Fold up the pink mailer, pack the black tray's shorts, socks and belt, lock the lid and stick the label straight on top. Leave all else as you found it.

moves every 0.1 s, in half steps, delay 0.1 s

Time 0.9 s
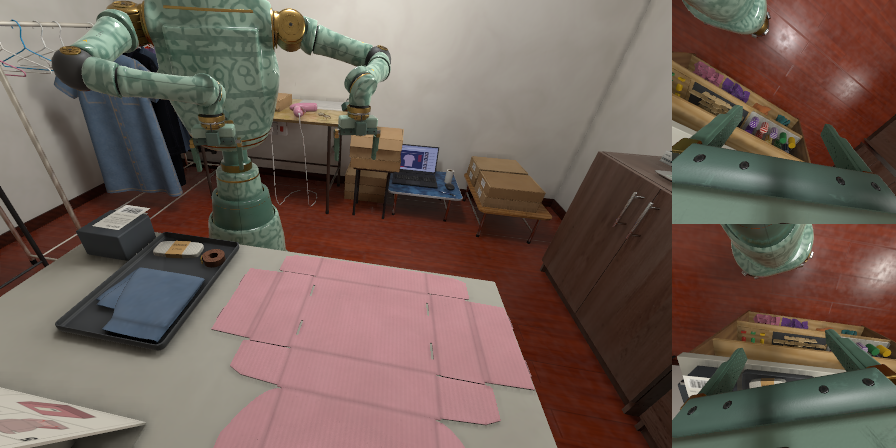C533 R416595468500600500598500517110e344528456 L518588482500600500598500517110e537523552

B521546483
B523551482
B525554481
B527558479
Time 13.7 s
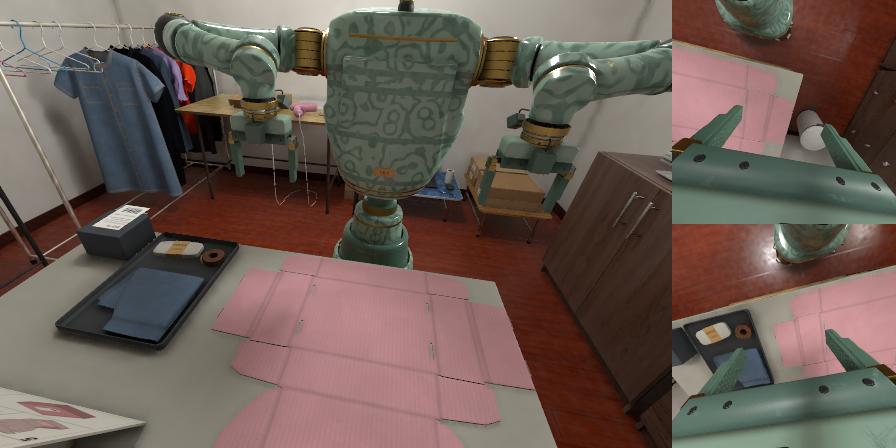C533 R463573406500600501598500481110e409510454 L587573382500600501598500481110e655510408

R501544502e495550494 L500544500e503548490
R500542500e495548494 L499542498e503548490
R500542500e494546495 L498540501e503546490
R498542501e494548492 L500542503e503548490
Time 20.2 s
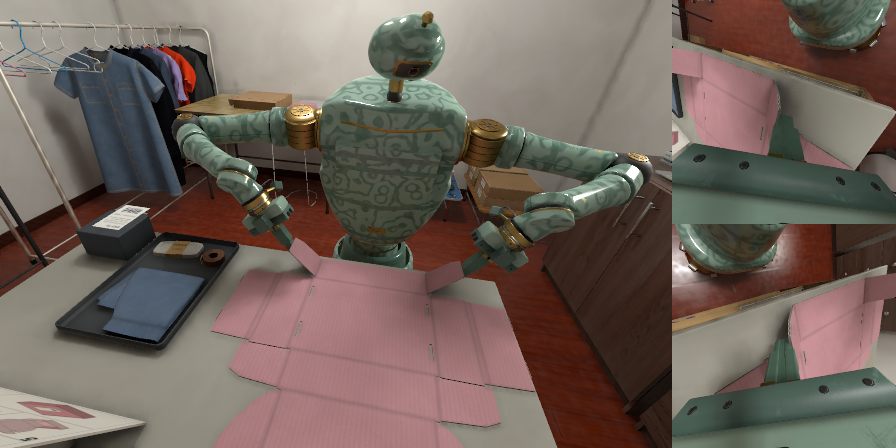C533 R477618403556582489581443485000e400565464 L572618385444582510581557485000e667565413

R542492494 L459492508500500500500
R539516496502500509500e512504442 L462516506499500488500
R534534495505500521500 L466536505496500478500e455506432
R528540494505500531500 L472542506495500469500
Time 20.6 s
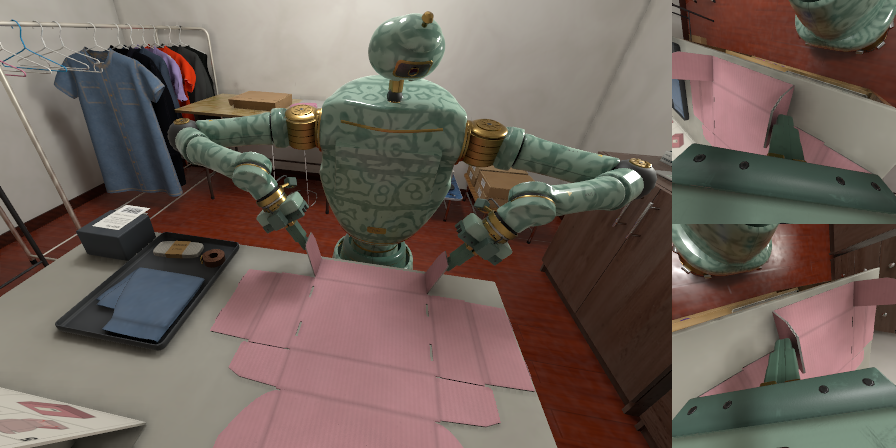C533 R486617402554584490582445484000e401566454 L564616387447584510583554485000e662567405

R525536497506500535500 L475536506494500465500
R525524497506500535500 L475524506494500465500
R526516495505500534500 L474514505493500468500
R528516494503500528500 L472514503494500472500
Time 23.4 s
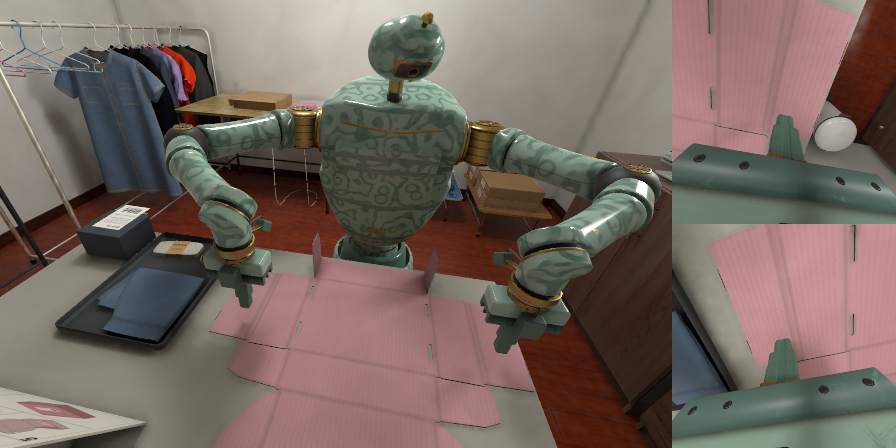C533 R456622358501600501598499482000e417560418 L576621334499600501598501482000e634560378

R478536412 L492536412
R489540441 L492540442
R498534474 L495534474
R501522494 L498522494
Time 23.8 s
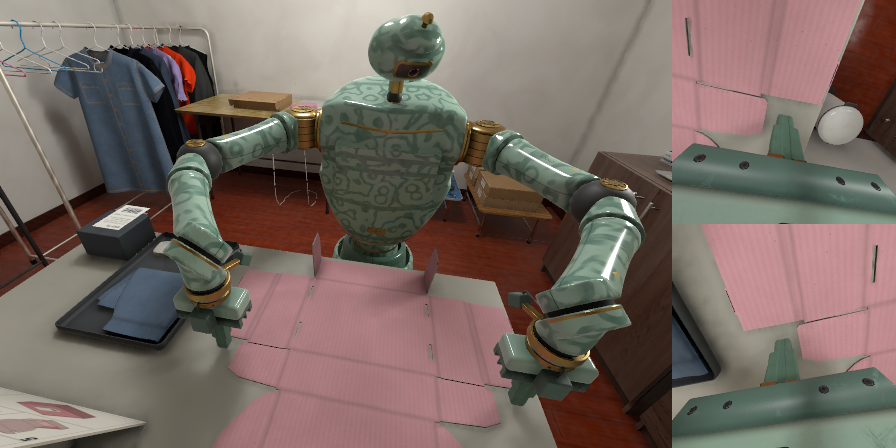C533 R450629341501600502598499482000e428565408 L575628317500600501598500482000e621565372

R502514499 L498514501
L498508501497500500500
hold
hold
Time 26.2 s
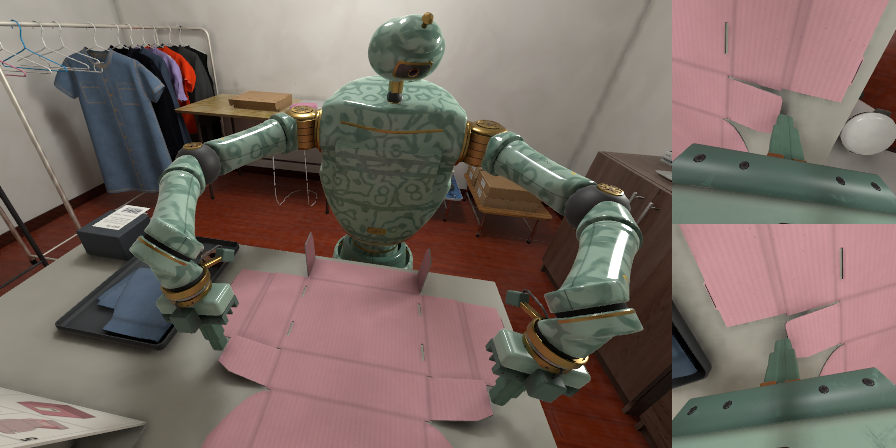C533 R450625338519598497597481482000e424568412 L565624316481598503597519482000e621568373

R513514498493500468500 L485514503505500534500
R525500497495500469500 L475500503504500532500
R530476497495500474500 L472478506505500526500
R530456497496500478500 L470458507504500522500
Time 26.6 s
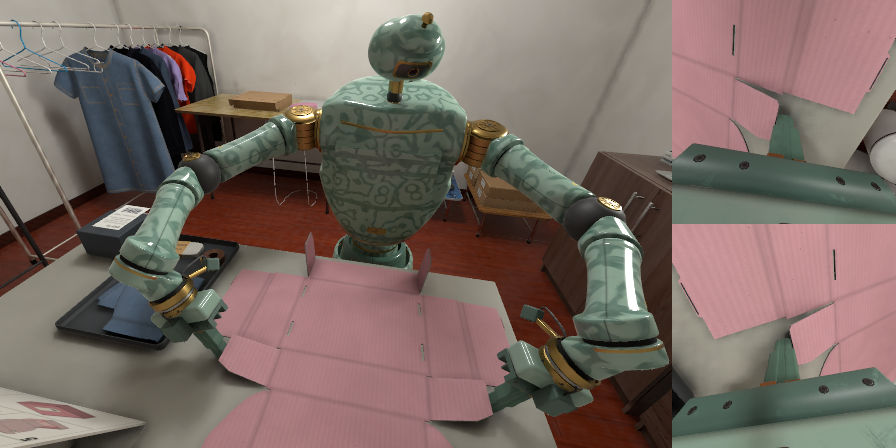C533 R452630338545589492587454484000e422575415 L564629317455589508587546484000e625575375

R539450496497500482500 L462450508503500518500
R536452496499500488500 L465452506503500510500
R541456495 L462454508e490478493
R542462494 L457462509e487478492
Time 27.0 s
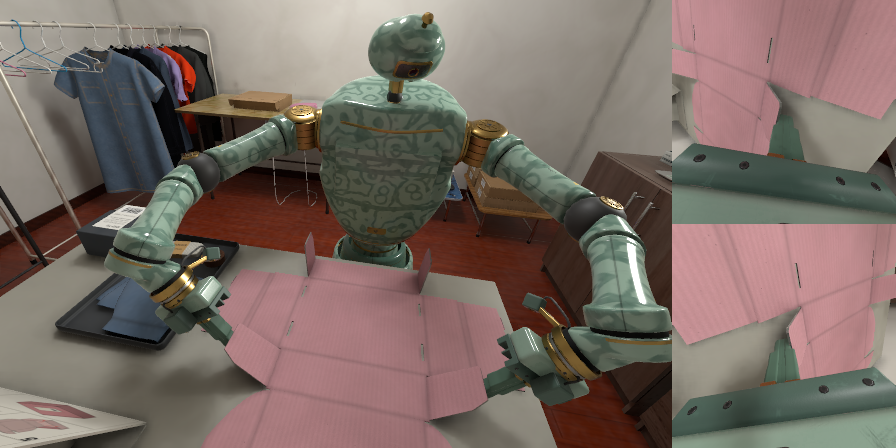C533 R458621337556582490581443485000e422574415 L557620318444582510581557485000e625574375

R542476494 L457476509e484486492
R541492495 L459492508499500498500e480494493
R538514494501500512500 L462514506497500490500
R535532497502500523500 L465532506496500478500
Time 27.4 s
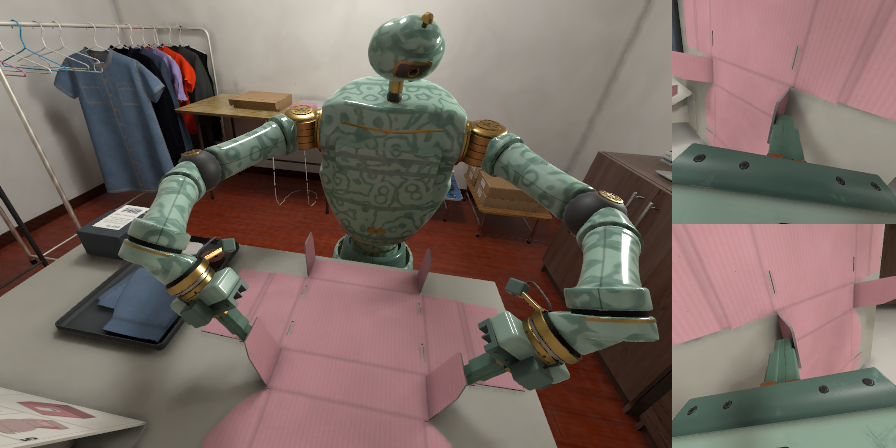C533 R467616335556582490581443485000e424572412 L549615320444583510581556485000e622571373

R529540496505500531500 L472542506495500469500
R525538497506500535500 L476536505494500465500
R525524497506500535500e538476467 L476524505494500465500
R528514497505500534500 L474514505493498468500
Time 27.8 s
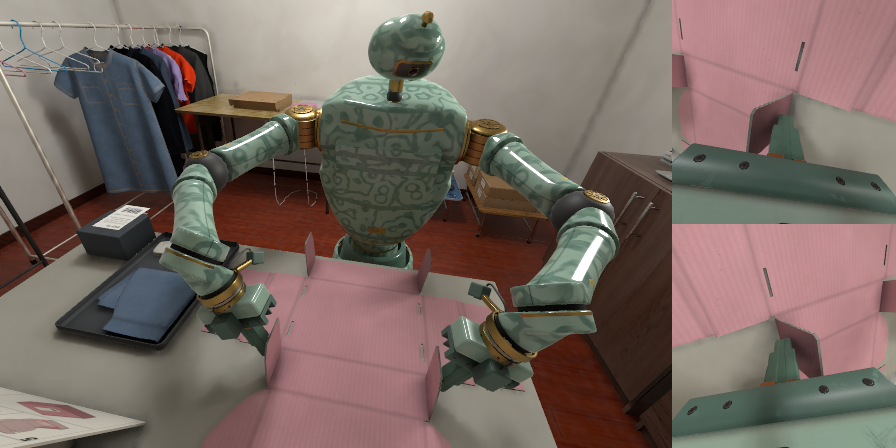C533 R473623334538592493591461483000e430570407 L542622321462592507591539483000e612569371

R528514497505500526500 L474516505494500472500
R529518496503500520500 L474518505496500478500
R523522498502500516500 L476522505498500484500
R519522499501500512500 L482522503497500490500
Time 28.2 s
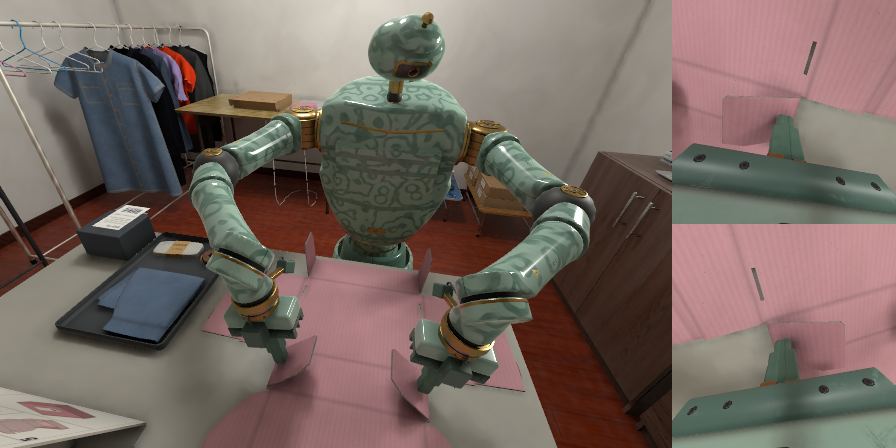C533 R479627333519598497596481482000e439567401 L537626322482598503597519482000e601567369

R510518500 L490518503
R503514500 L497512502
L501506502
R498504501 L503504500
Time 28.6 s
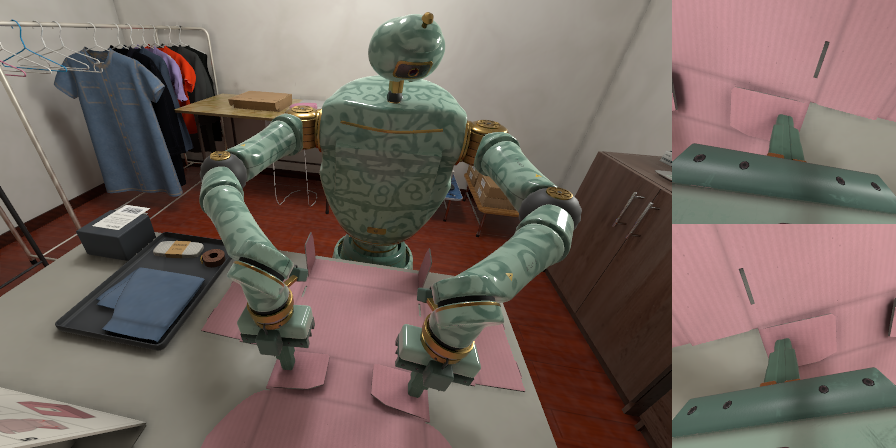C533 R481630333514599497597486482000e442567399 L534629322486599502597514482000e596568369

R487486502 L512486499
R472466506501500502500 L528464497502500499500
R453456510500500507500 L548454494500500493500
R439460515502500513500 L565460494498500487500
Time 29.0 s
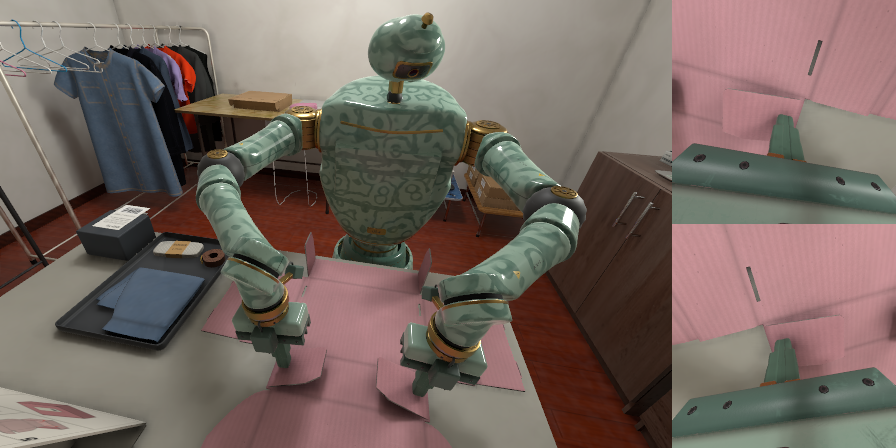C533 R478627333513599498597486482000e440566400 L537627322487599502597514482000e599566369

R425476523503500510500 L579476499499500488500e552472506
R420486536501500504540 L588486508499500496540
R425492553501500502540 L589490526499500498540
R437492566501500502540 L582492544502500499540
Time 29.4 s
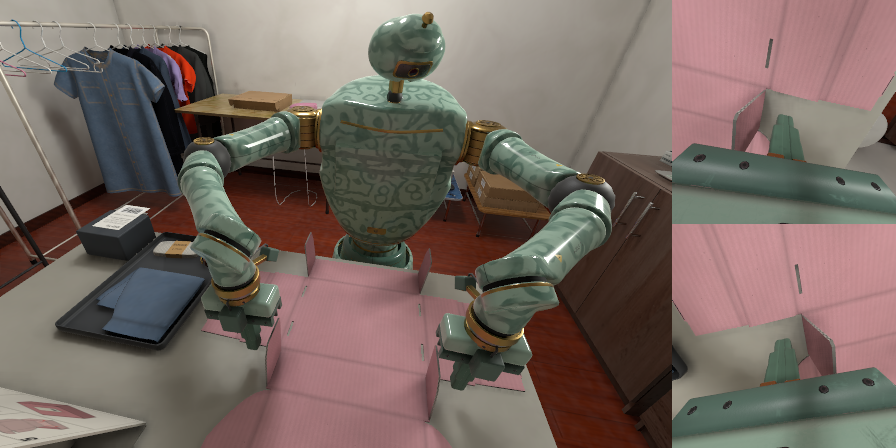C533 R464622338507600499598493482006e431562406 L553621321493600501598507482000e610561370

R454494579501500502540 L568494562502500499540
R470496587500500500540 L555496574502500499540
R479498593500500500531 L550498582502500499539
R482504593 L548506582
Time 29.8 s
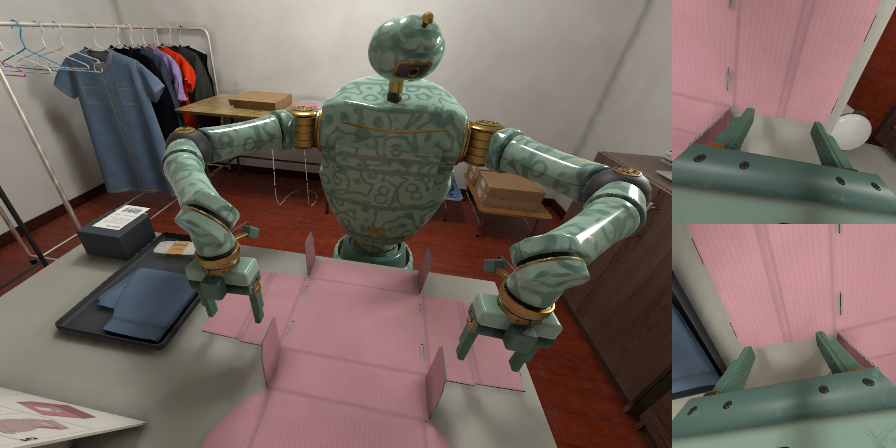C533 R453620354506600498598494482086e417561419 L568620332494600500598506482080e629559376

R484528583 L541528572
R487550567 L531548559
R494550539 L519550536
R499536516 L508538514
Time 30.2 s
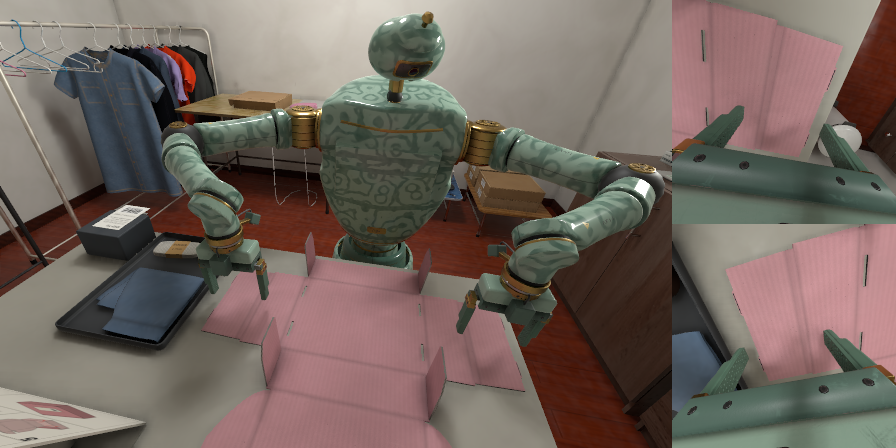C533 R450626371506600498598494482106e408563432 L577625347494600501598506482106e642561383

R501522504 L502522503500500500500
R500514500 L500514500
hold
R500508500
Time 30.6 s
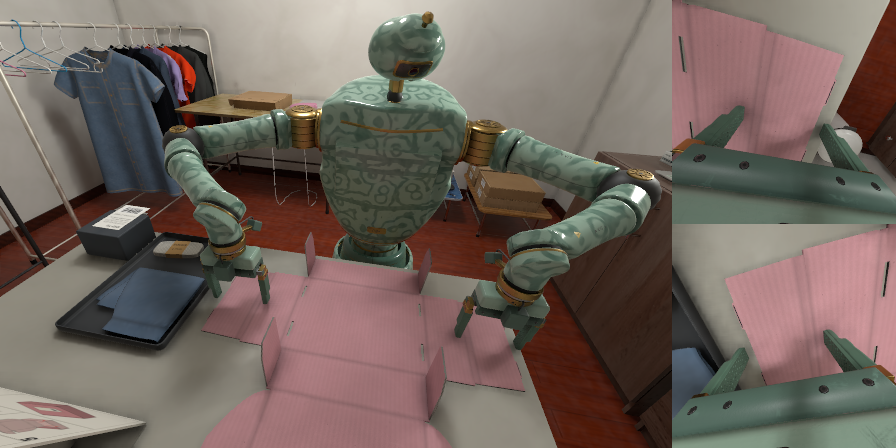C533 R450631373506600498598494482105e408565433 L578630349494600500598506482106e643564384

hold
hold
R515506497500500497500 L486504501
R528504491 L473504500500500500500
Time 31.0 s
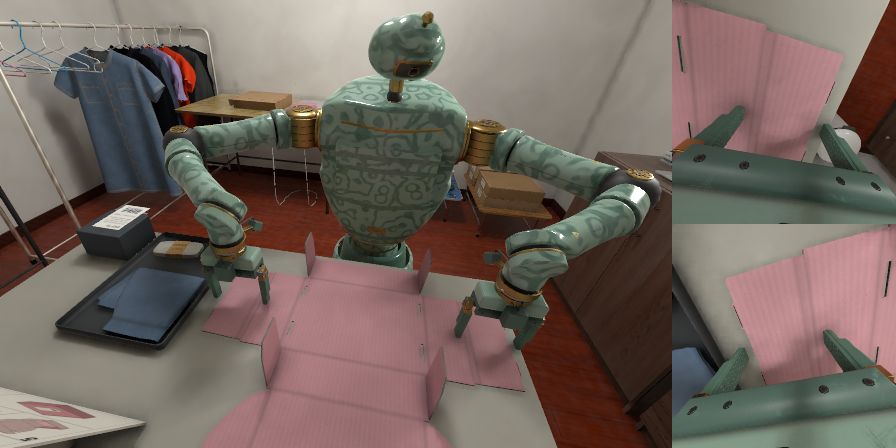C533 R450631373505600499598495482105e408565433 L578630349495600500598505482106e643564384

R528502491500500497500 L473502500
R515500494 L486498498
R510494497 L493492500
R509486498 L493486500
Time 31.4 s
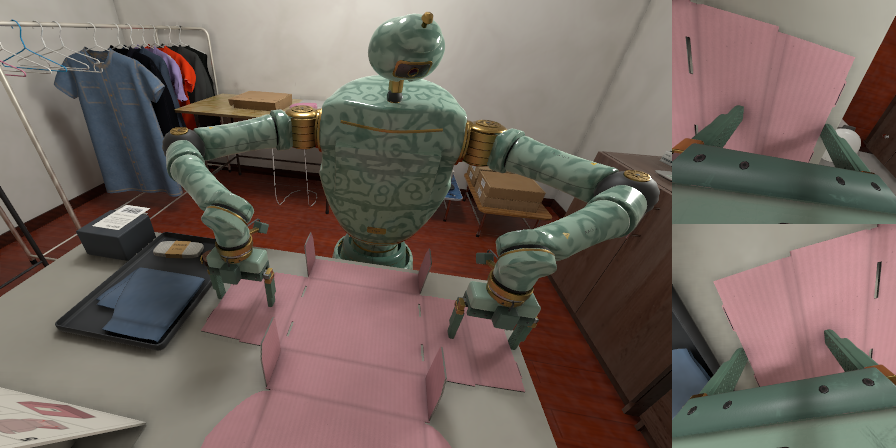C533 R453631372503600500598497481108e410565430 L575631349497600500598503482108e640564382

R510476500 L490476503
R513468501 L488468504
R517464500 L485464503
R520464497 L479462505
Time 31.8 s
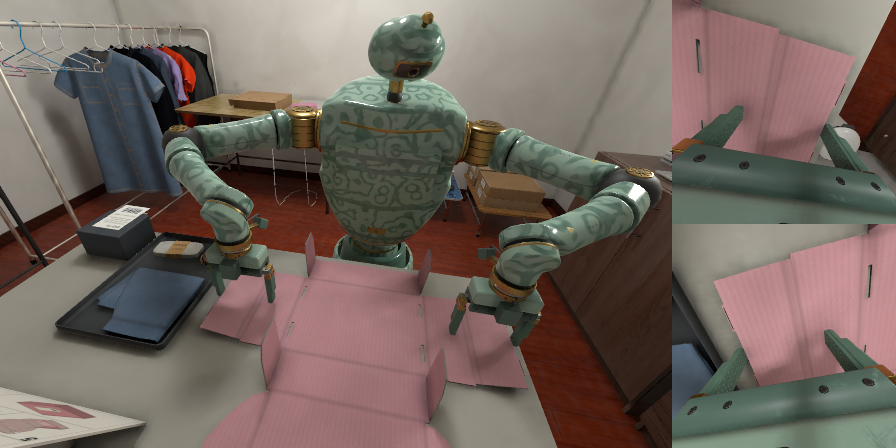C533 R453627372504600500598496481108e409563430 L575627348497600500598503482108e640562382

R528464497 L474462505
R529466496e508478487 L469466505
R532472496 L469472505
R525482497 L475482506
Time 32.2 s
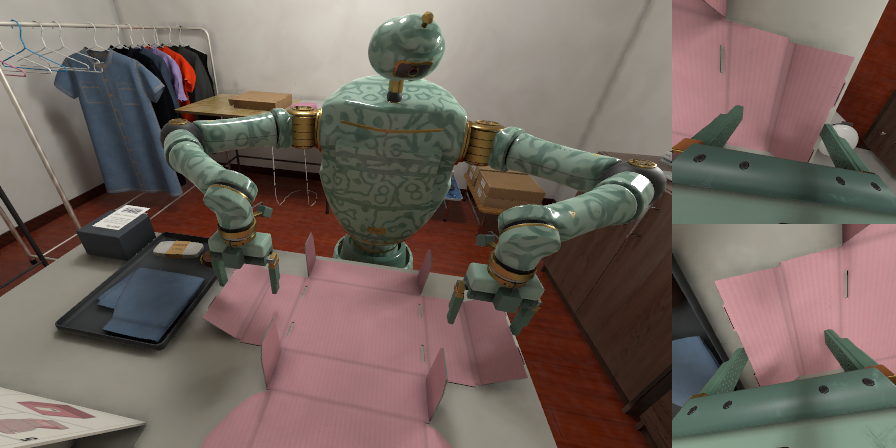C533 R456620371503600499598497481108e410559428 L571619349497600500598503482108e638557381

R498496501 L501496502
R472512506 L528510497
R465528506 L536528496
R472542506 L532542496
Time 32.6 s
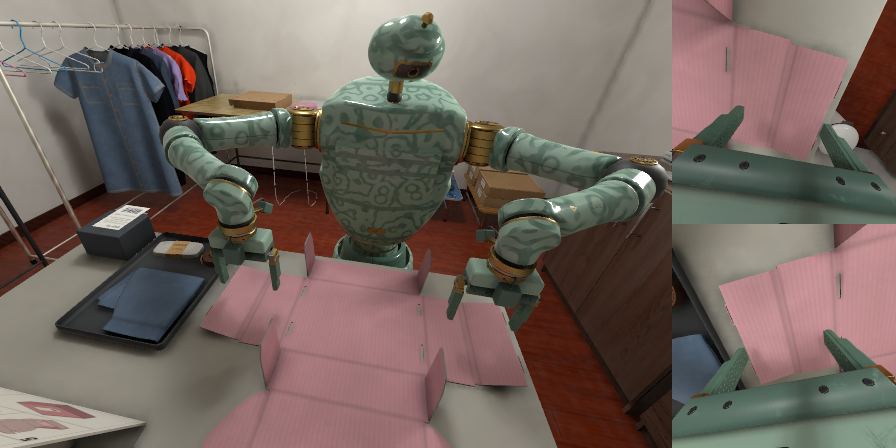C533 R455618371504600500598496481106e410558429 L572618349496600501598504482106e639557381

R485548503 L518550497
R496546501 L504546499
R507528500 L491526502
R517506500 L484506505
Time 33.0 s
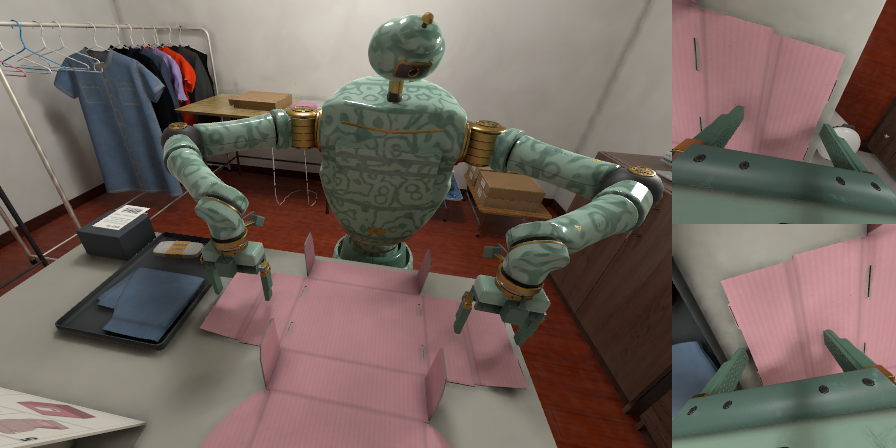C533 R452628372505600500598495481106e409563432 L576627348495600501598505482106e642562383

R517482500 L484484505
R516468498 L486468505
R520458497 L479458505
R528458497 L472458506
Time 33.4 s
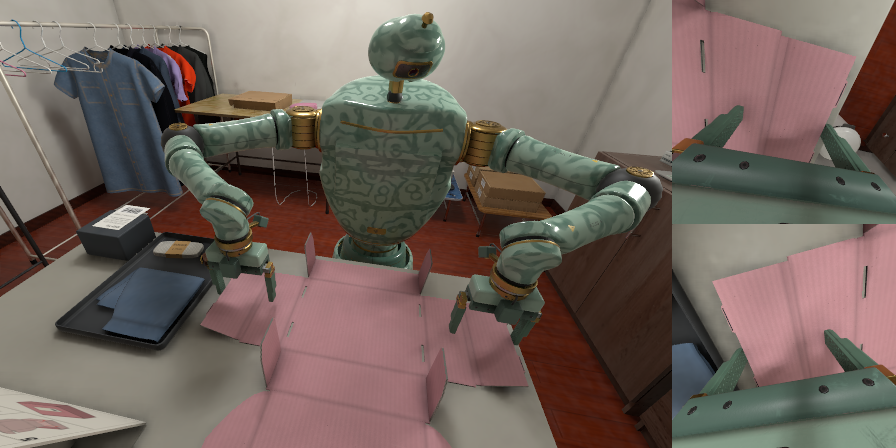C533 R454626372504600500598496481107e409562430 L574625349496600500598504482108e640561382

R535460497 L466458508
R541464495 L459464508
R547474493 L454474509
R545486494 L456486508
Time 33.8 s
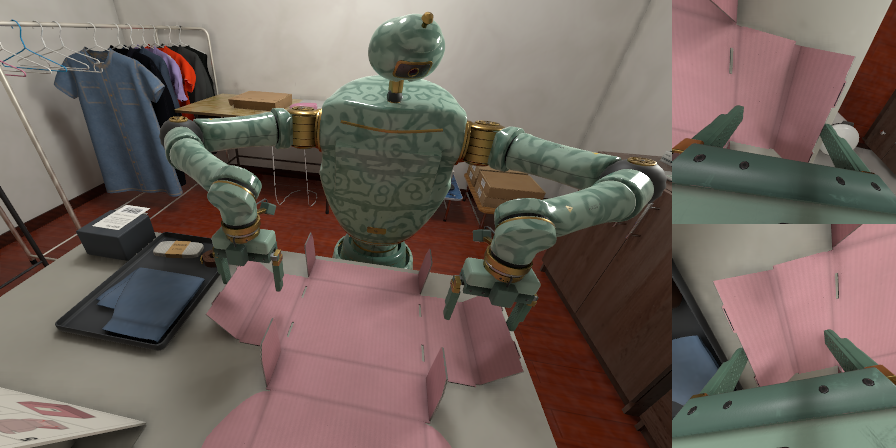C533 R459617371503600499598496481107e411558427 L569617350497600500598503482107e636556380

R529492496 L472494506501500504500
R514496499 L488496504
hold
L497500502
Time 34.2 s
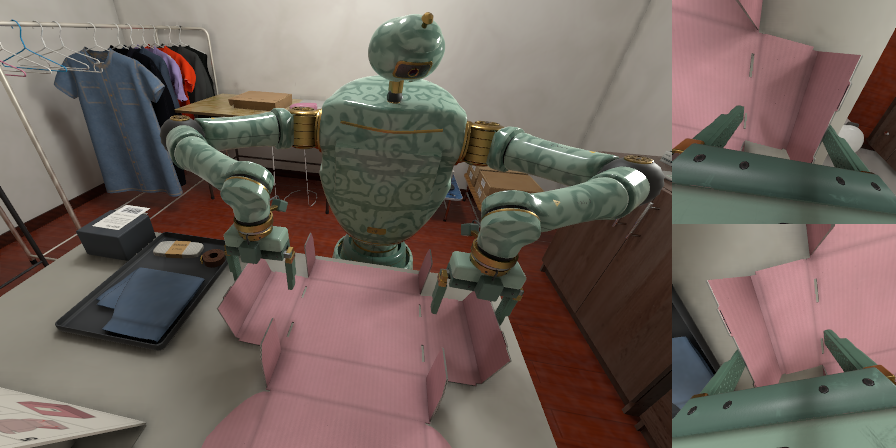C533 R465615369504600499598496481106e414556423 L563615351496600501598504482107e633555378

R504500502499500498492 L494500502501500502491
R516500498499500496500 L482500503500500503500
R529502496499500496483 L469502505501500504490
R538506494 L463506507
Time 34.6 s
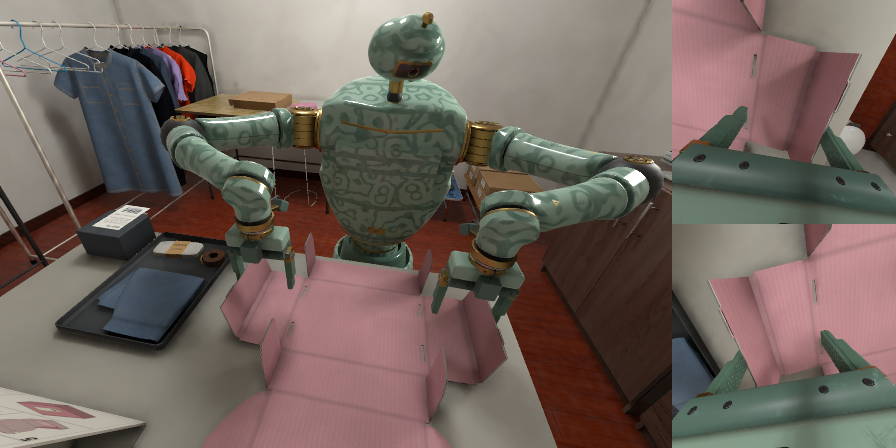C533 R466616369506600499598494481099e414557423 L562615351495600501598505482098e632555377

R538508494499500498490 L465508506500500503489
R536508496 L465508506
R534508495500500497491 L468508507500500500492
R532516496 L469514505500500500500
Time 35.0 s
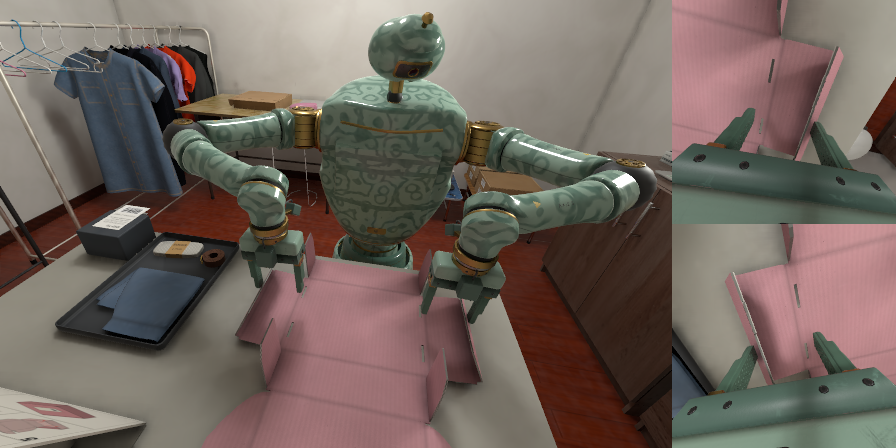C533 R473617368506600499598493481079e418557418 L554617352493600501598507482078e627556375

R530524497 L470524507
R526526498 L475528506
R516520498 L485522503
R488494501 L512494499
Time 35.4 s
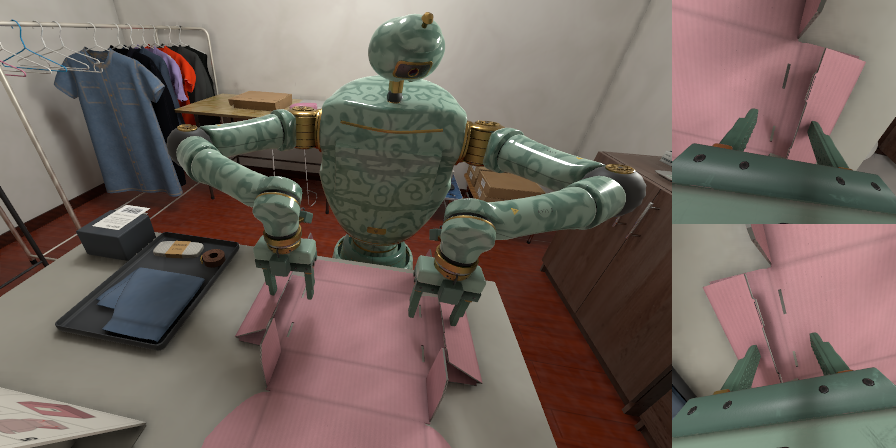C533 R480621367507600499598493481070e421559414 L548621353494600501598506482071e621558373

R459470508 L541468495500500503500
R435468513497500492500 L566468491502500509500
R422484515497500485500 L579486489503500515500
R416496514497500482500 L585496487503500518500
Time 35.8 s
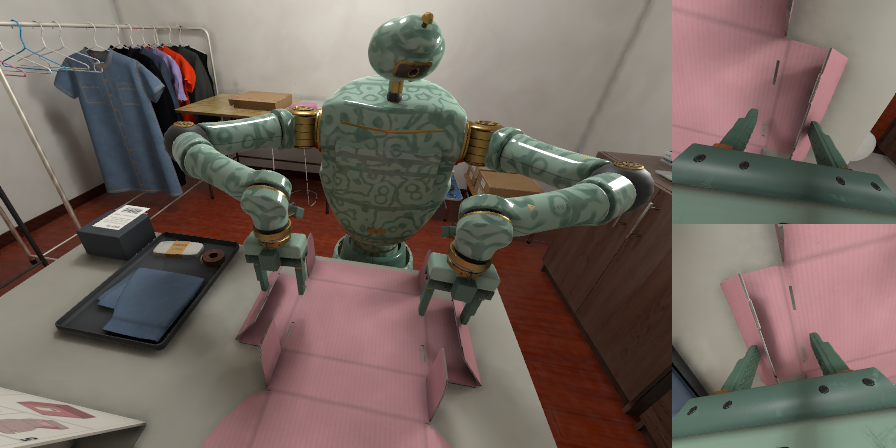C533 R473618368509600498598491481070e416558420 L555617352491600501598509482070e629557376

R421496514498500484460 L579496489503500518460
R450496510498500491500 L550496493
L518498497500500500500
R500500500501500502500
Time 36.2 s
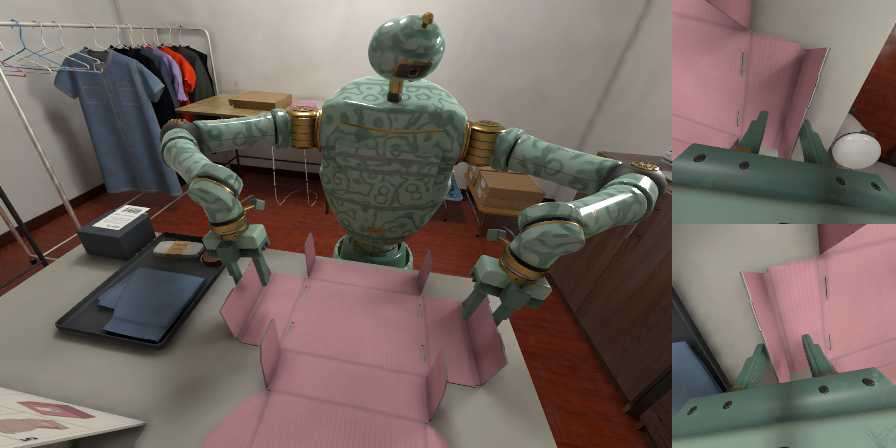C533 R458617371520598496596480482035e407561434 L570617350480598503596520482030e644560385

hold
hold
R501498502500500500470 L500498503500500500470
hold
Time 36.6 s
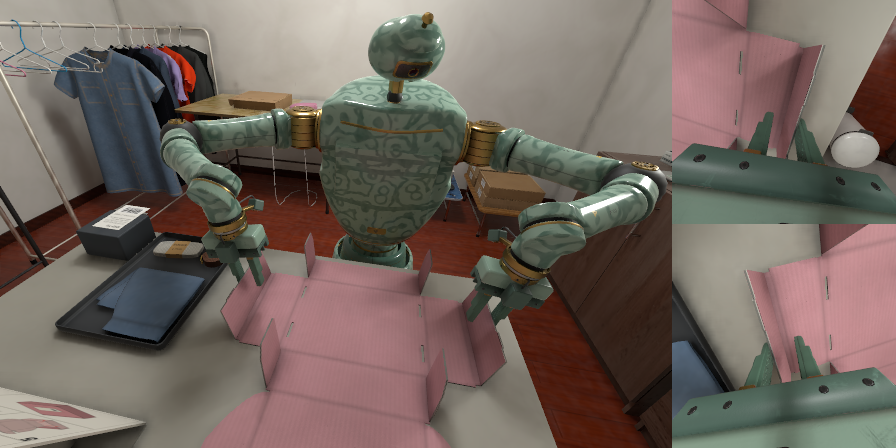C533 R458617371519598497596480482030e408561433 L570617349481598503597519482030e644560384

hold
hold
R507494500500500500500 L494494502500500500500
R516474498502500509500 L482472503498500491500
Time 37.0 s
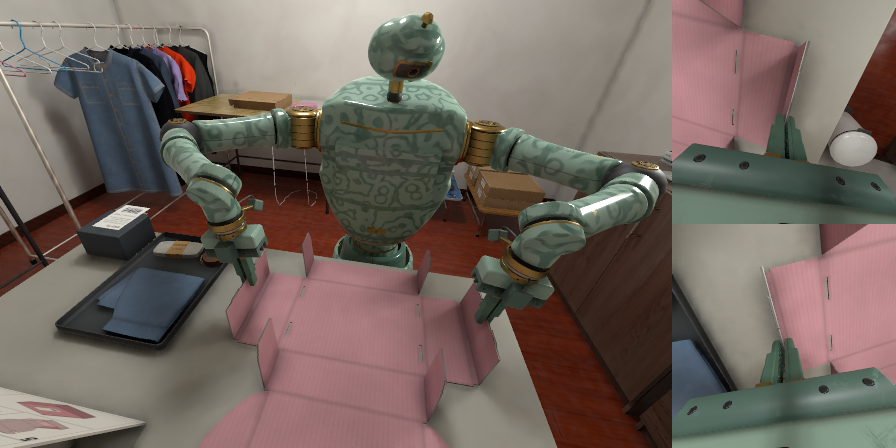C533 R457617371518598497597482482004e408561433 L571617349483598503597518482002e644560384

R528450497503500518500 L472448506497500482500
R544436495503500520500 L457436509496500481500
R555436494503500520500 L447436512497500482500
R568444492504500522500 L435444513496500478500
